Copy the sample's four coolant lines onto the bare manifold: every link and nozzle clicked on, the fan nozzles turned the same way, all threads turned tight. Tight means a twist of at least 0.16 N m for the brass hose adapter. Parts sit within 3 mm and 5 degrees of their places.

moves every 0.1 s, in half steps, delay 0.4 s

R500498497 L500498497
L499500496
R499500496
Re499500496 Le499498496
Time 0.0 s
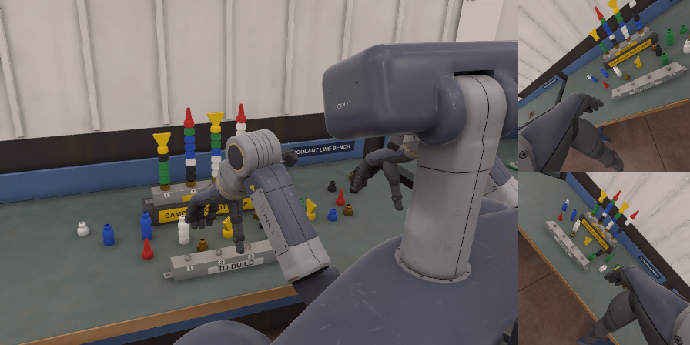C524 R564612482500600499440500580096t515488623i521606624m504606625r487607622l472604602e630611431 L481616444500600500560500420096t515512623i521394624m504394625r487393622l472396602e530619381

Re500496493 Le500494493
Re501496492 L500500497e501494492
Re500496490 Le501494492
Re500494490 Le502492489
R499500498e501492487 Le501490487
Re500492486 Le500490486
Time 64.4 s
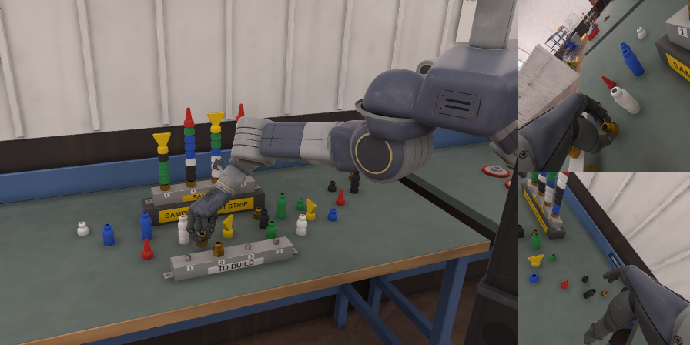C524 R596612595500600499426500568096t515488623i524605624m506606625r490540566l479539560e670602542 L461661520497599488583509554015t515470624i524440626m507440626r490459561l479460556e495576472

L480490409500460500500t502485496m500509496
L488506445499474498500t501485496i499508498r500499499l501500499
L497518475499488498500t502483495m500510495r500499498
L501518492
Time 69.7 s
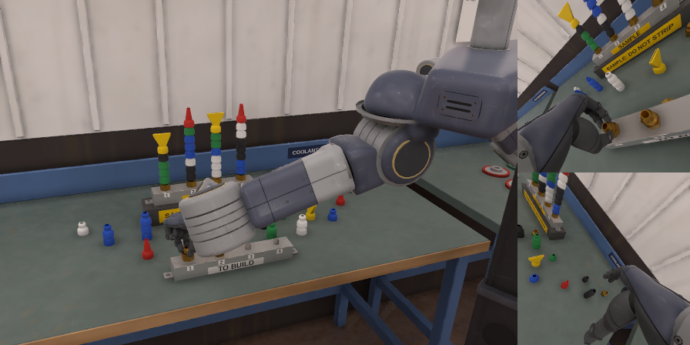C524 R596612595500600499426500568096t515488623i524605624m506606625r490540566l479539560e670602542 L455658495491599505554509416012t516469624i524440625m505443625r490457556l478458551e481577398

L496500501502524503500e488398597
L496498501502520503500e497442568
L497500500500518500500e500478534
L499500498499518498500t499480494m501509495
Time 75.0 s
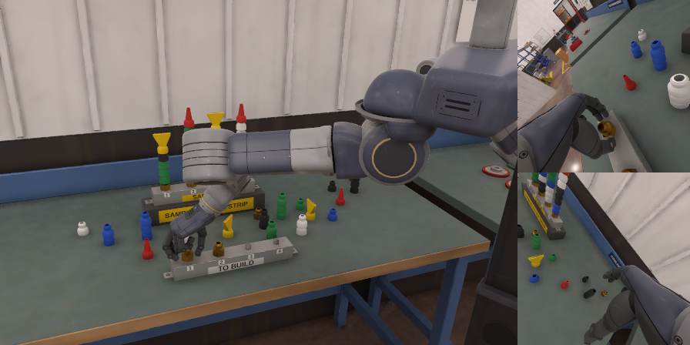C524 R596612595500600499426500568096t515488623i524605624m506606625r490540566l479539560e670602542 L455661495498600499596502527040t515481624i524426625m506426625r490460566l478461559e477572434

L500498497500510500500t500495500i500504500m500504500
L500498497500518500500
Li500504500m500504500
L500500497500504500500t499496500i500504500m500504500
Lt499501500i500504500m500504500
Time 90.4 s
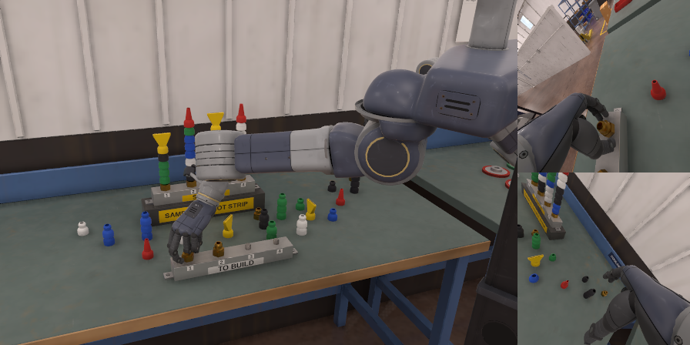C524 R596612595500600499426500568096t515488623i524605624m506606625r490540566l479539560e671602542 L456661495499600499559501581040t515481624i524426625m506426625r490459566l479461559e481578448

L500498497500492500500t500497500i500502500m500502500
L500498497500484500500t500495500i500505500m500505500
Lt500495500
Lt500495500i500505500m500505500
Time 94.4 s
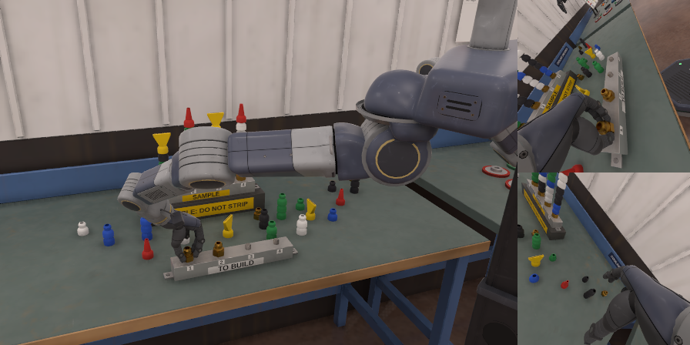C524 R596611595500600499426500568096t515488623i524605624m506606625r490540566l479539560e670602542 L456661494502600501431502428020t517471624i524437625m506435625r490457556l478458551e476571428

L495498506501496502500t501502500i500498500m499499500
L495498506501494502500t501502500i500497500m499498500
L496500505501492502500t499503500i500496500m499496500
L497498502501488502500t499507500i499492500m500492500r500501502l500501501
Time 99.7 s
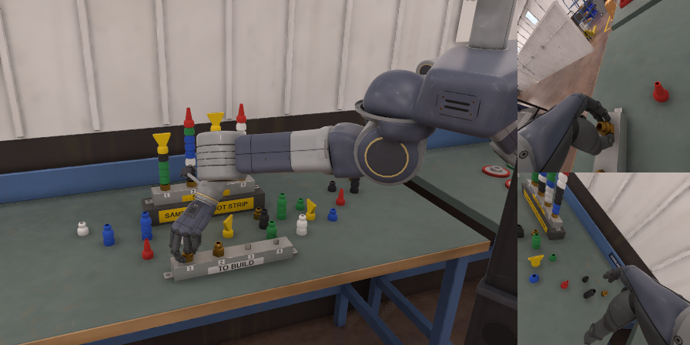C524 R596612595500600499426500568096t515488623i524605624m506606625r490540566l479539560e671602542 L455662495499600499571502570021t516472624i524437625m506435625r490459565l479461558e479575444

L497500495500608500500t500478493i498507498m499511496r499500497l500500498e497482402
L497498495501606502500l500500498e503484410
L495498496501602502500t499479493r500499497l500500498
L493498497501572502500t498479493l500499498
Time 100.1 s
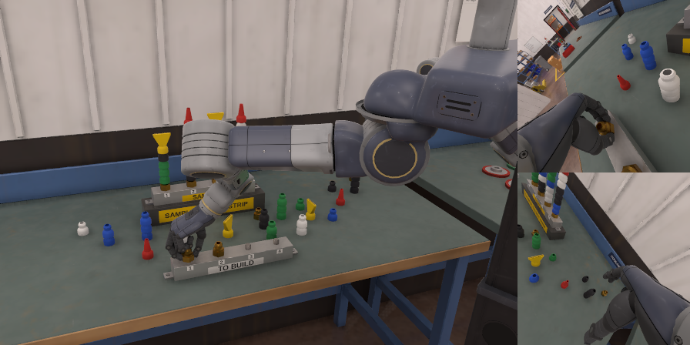C524 R596611595500600499426500568096t515488623i524605624m506606625r490540566l479539560e670602542 L456662496499600500600501495020t516472625i524438625m506435625r491460561l479460555e476566427

L493498497501536502500
L492498499501520502500e499474520
L492498499501518502500t496479493r499499499l500499499
L492498499500516500500
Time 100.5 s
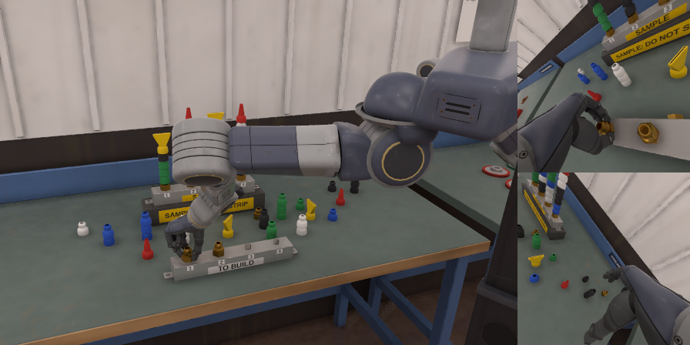C524 R596611594500600499426500568096t515488623i524605624m506606625r490540566l479539560e671602542 L456662495500600501568501427020t518471624i523438625m505436625r490459558l479460553e476559415

L492498499500516500500
L492498499501516502500m501511495r500498499
L492498499501516502500
L490498500501516502500
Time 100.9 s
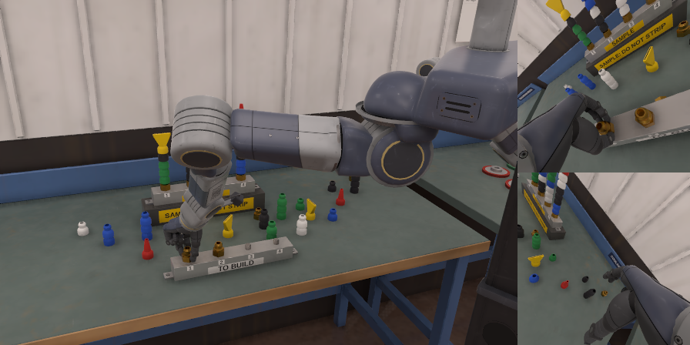C524 R596612595500600499426500568096t515488623i524605624m506606625r490540566l479539560e670602542 L457662495500600502554502416019t517471624i523438625m505436625r490459557l478459551e476554419

L491498501501516502500t496480493i499507498
L491496501501516502500e500494517
L491496501501522502500e499500506
L492498503501552502500e497516500
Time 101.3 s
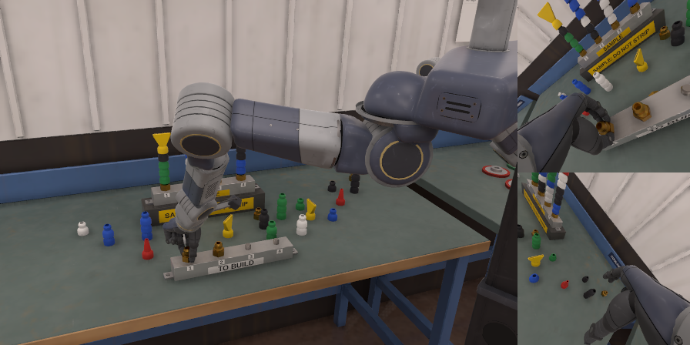C524 R596611595500600499426500568096t515488623i524605624m506606625r490540566l479539560e670602542 L457662495500600502542502409020t516471624i523438625m506435625r490457556l478459551e476551422

L492496503501588502500e495546489
L492496503498604501500t497478493i500504499e495576489
Re500498503 L491498501498604501500e498594511
L491498501500588503500e501580533
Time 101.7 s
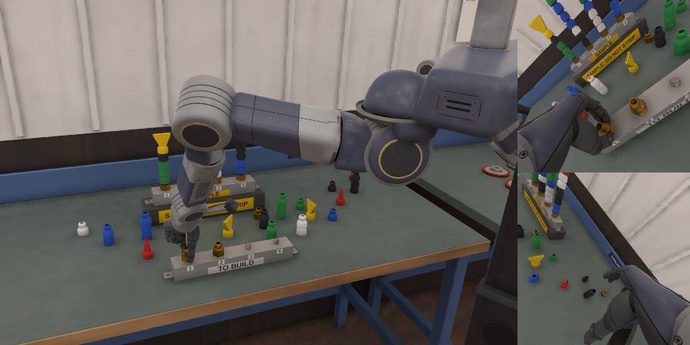C524 R596611595500600499426500568096t515488623i524605624m506606625r490540566l479539560e670602542 L457662495500600502524502403020t515472624i523439625m507436625r490457556l478459551e476551423

L492498503501564502500
L493498505500534500500
hold
L493498505501500502500
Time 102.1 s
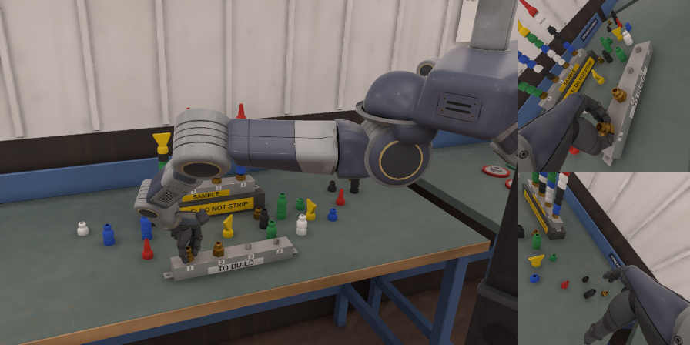C524 R596611594500600500426500568096t515488623i524605624m506606625r490540566l479539560e670601542 L457662495502600501450502414020t515472624i524439625m507436625r490457556l478459551e476567424

hold
Lt497483495i499504499m499510497
L495498506t499494499i499502500m500504499
Lt500501500i500499500m500499500
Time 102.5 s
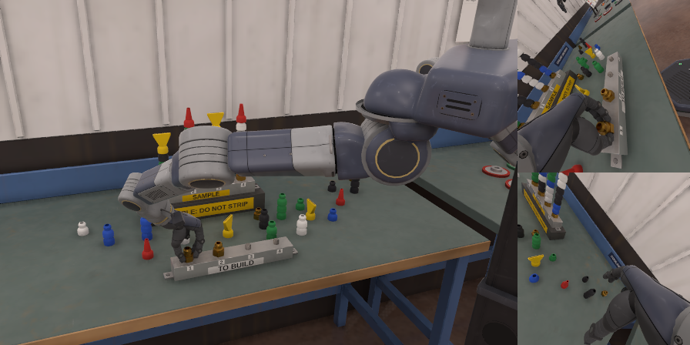C524 R596612595500600499426500568096t515488623i524605624m506606625r490540566l479539560e671602542 L456662494502600501431502427020t515472624i524438625m507435625r490457556l478459551e476570428

L495498506501496502500t500502500i500498500m500498500
L493500505501494502500t499503500i500497500m500497500
L495500503503490500500t499504500i500496500m500496500
L497498502503484500500t499508500i500489500m500493500r500500503l501502502
L498498501500460500500t500506500i499489499r500502506l500502505
L500498500500432500500i499492500r500502504l500501504
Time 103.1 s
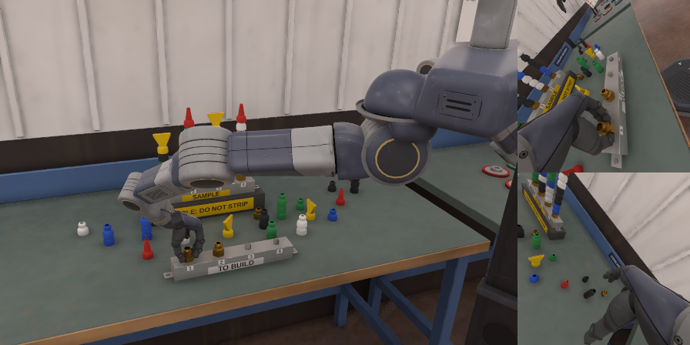C524 R596611595500600499426500568096t515488623i524605624m506606625r490540566l479539560e671602542 L456662495502600501432502427025t516474625i525436626m507433625r490457556l478459551e476570428

L502496499501410502500t500501500i499499500r500502506l500501503
L500496497501400502500r500500503l500500502
L500498497503424500500r500500503
L502498499503460500500r500500502l501500502
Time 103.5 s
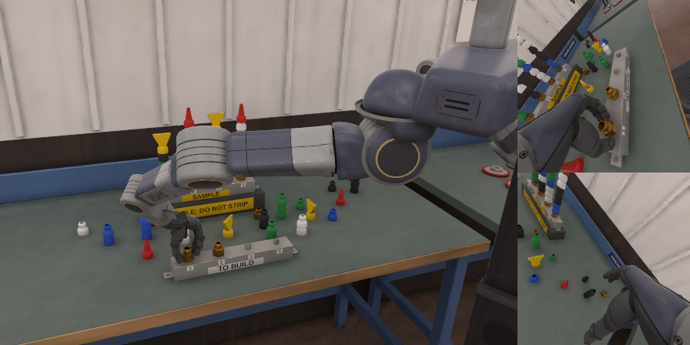C524 R596612595500600499426500568096t515488623i524605624m506606625r490540566l479539560e671602542 L455662496501600501450502413040t515481625i524425625m507426625r490458560l478460554e476567421

L500500500500478500500t500499500
L500500500500482500500l500500502
L500498500500482500500r500501501l500500502
L502498499500482500500
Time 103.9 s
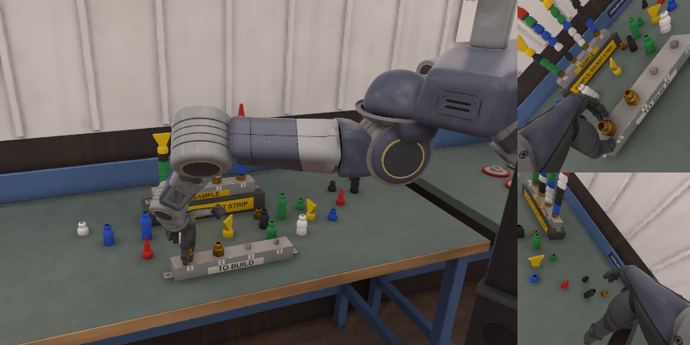C524 R596611594500600500426500568096t515488623i524605624m506606625r490540566l479539560e671602542 L456662495500600502509502400041t515481625i524425626m507426625r490459564l478461557e476557416

L502498499500480500500
L502498499500482500500
L500498500501482502500
L502500499501482502500
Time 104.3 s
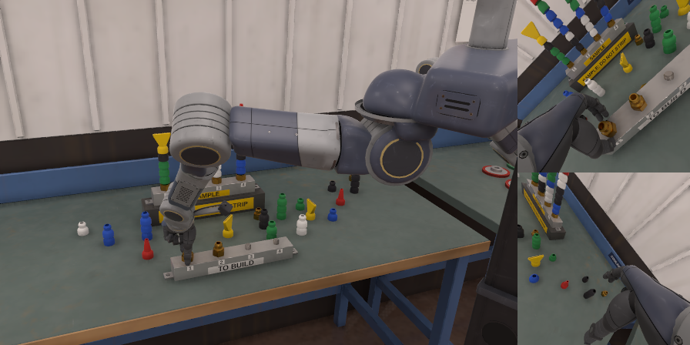C524 R596611595500600499426500568096t515488623i524605624m506606625r490540566l479539560e671602542 L455662495500600502524502403040t515481625i524425626m507426625r490459565l478461559e476553419

L501498502500482500500
L500498500500474500500e502492516
L500498500503442500500e500506510
L501500494500408500500e496526505
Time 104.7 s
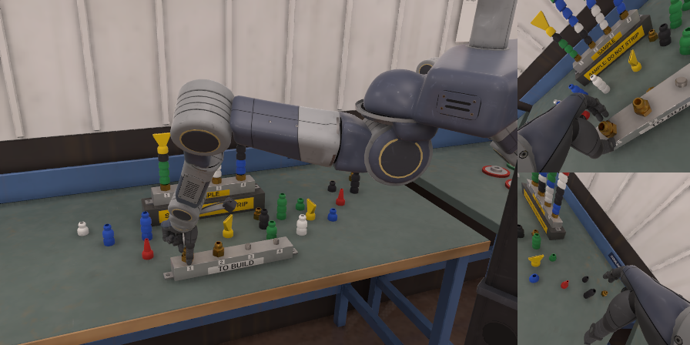C524 R596611595500600499426500568096t515488623i524605624m506606625r490540566l479539560e671602542 L455662495499600502537502407040t515481625i524425626m507426625r490460566l479461560e476550423

L503502493498394497500
L503502498500392497500e497550537
Re498500501 L503500500500390500500e498580536
L502498499500386500500
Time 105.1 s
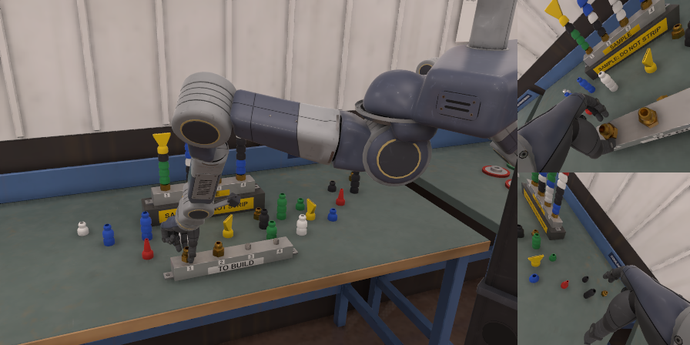C524 R596611595500600499426500568096t515488623i524605624m506606625r490540566l479539560e671602542 L455661496498600503567503425041t515481625i524425626m507426625r490460566l479461560e476551425

L502500496500384500500
L500500497500386500500e520556577
L502500499500396500500
L502498499501412502500
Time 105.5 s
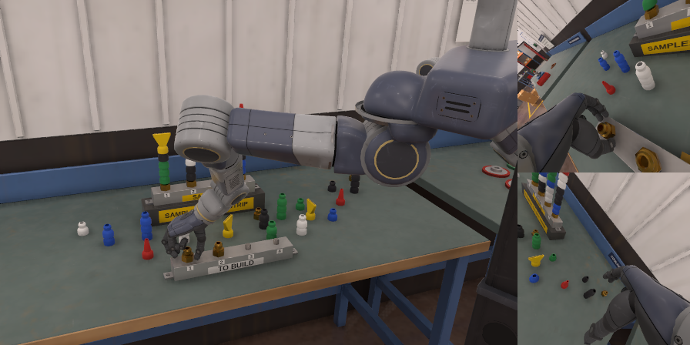C524 R596611595500600499426500568096t515488623i524605624m506606625r490540566l479539560e670602542 L455662495499600500600501498040t515481625i524425626m507426625r490460566l479461560e476565433

L502500496501446502500e515520536
L500500497500480500500
hold
hold
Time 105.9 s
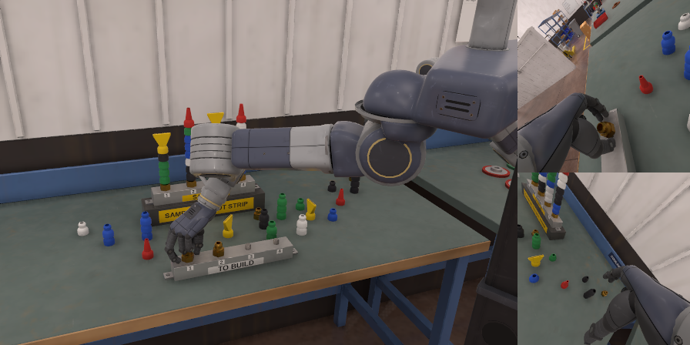C524 R596612595500600499426500568096t515488623i524605624m506606625r490540566l479539560e671602542 L455662495500600499570501571040t515481625i524425626m507426625r490460566l479461560e481576447

hold
hold
L500498497500498500500t500494500i500506500m500505500
L500498497500494500500
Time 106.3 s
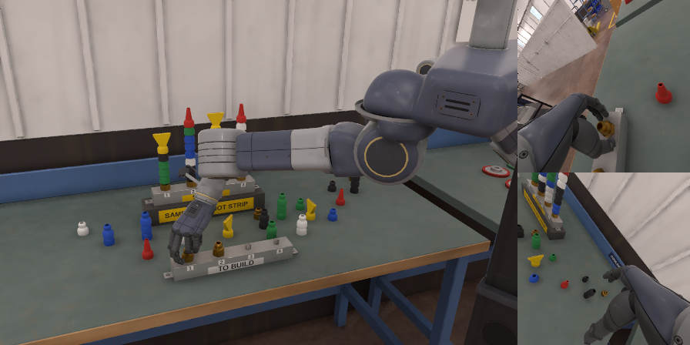C524 R596611595500600499426500568096t515488623i524605624m506606625r490540566l479539560e671602542 L455662495500600498557501582040t515481625i524425626m507426625r490460566l479461560e481576449

Li500506500m500505500
Lt500495500i500506500m500506500
Lt500495500i500506500m500505500
Lt500495500i500506500m500506500
Lt500495499i499503499m499502499
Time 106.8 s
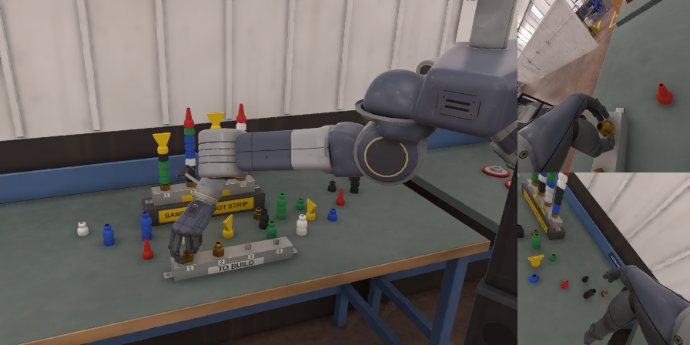C524 R596612595500600499426500568096t515488623i524605624m506606625r490540566l479539560e671602542 L455662495500600498555502583030t515476625i524431626m507430625r490460566l479461560e482577450

L502500499501504502500t501487496i499506498m499506497r500500498l500500498
L502500499501524502500t502479493i498509497m499509496r500500497l501500497
L500500497500548500500t502478493i499511497m500510496
L498498497500576500500i498512496m500511496r500500497l501499497e481468459
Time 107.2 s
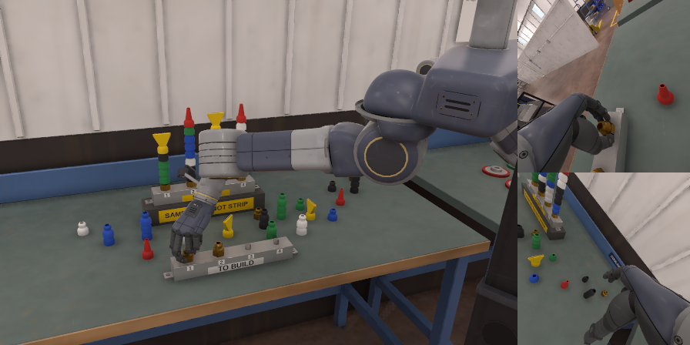C524 R596611595500600499426500568096t515488623i524605624m506606625r490540566l479539560e671602542 L455661495500600498555502583024t515474625i524435626m507434626r490460566l479461560e482577450

L498498497500596500500m500511496r500500497
L498498497500604500500t500479493l500500498e481456428
L498498497500608500500i499508498r500500497l500500498
L497498495501608502500e491476411
